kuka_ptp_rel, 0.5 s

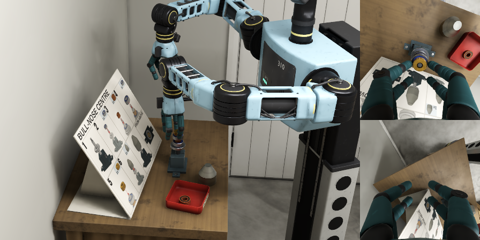R joints 73 97 -65 128 -84 95 81, 341 -375 201, 0 0 -100, -66 75 0, 31, tips 18 -23 131, 19 24 131, -19 24 131, -19 -24 131. L joints 92 -6 -97 79 -87 84 167, 398 -120 136, 0 0 -100, 14 99 0, 29, tips 18 23 131, 19 -23 131, -19 -22 131, -19 22 131. Torso joints 752. Base. Camera 895 1344 1108, -29 -81 -52, -95 33 2

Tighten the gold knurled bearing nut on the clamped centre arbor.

L: GRIP(18.2)
L: SET_thumb({thumb_x 0.0, thumb_y -6.0, thumb_z 0.0})
L: SET_index({index_x 0.0, index_y 5.1, index_z 0.1})
L: SET_middle({middle_x 0.0, middle_y 4.3, middle_z -0.1})
L: SET_ring({ring_x 0.0, ring_y -4.3, ring_z -0.1})
